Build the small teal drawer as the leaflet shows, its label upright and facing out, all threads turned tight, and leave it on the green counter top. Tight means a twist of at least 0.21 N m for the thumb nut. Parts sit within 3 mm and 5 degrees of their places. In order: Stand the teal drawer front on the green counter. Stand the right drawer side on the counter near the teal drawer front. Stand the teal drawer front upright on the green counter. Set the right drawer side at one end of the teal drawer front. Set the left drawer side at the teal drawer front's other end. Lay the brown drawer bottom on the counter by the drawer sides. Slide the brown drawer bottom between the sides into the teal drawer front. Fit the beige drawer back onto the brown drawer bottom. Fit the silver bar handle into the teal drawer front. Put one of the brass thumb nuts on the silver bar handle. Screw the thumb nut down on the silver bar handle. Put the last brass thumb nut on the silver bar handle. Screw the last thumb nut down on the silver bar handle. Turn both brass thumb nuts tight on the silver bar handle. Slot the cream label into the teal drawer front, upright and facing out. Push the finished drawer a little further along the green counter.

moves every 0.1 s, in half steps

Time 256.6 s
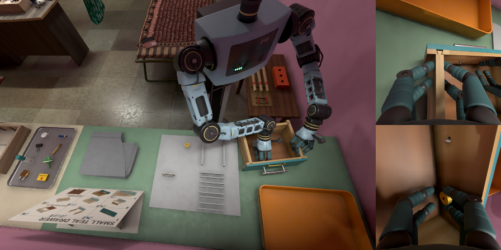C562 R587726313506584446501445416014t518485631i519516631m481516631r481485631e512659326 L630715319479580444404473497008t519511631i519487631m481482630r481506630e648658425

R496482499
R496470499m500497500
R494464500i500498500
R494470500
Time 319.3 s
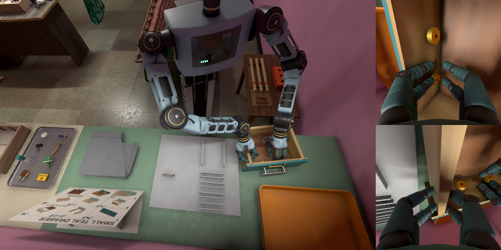C562 R566715312529586459596472510008t518487630i519512630m481515630r481491630e480637329 L603722315505585448492552585014t519515631i519485631m481485631r481515631e624655413

L494460500e513484497
L533456504e529472506
L564468504e534466513
L589488506
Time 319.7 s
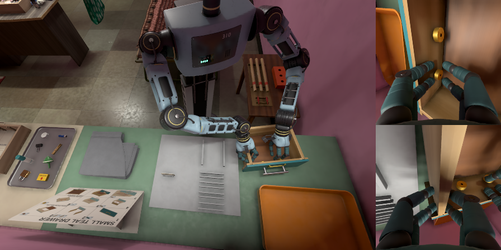C562 R566715312529586459596472510008t518487630i519512630m481515630r481491630e480637329 L606716315506585448492553585014t519515631i519485631m481485631r481515631e627652414

L596504507
L573526506
L537540505
L497532503
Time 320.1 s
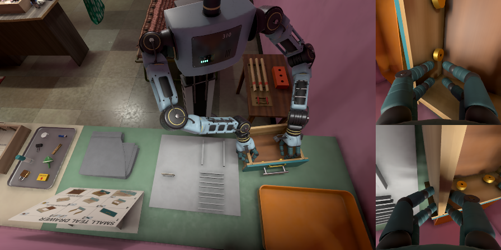C562 R567715312529586459596472510008t518487630i519512630m481515630r481491630e480637329 L619719316505585448492552585014t519515631i519485631m481485631r481515631e630649416

L470514501
L459504499
L452504499
L450506497
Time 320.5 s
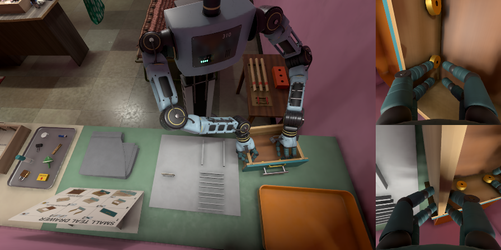C562 R566715312529586459596472510008t518487630i519512630m481515630r481491630e480637329 L615721315505585448492553585015t519515631i519484631m481485631r481515631e628651415

L452504499
L453498497i500503499
L453492500i500501499
L446496499
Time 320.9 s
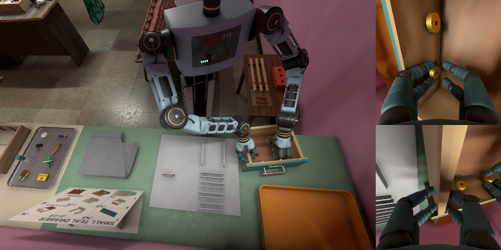C562 R566715312529586458596473510008t518487630i519512630m481515630r481491630e480637329 L608722315506585448492553585014t519515631i519485631m481485631r481515631e625654414

L449502499
L467482499
L494460500
L533454504
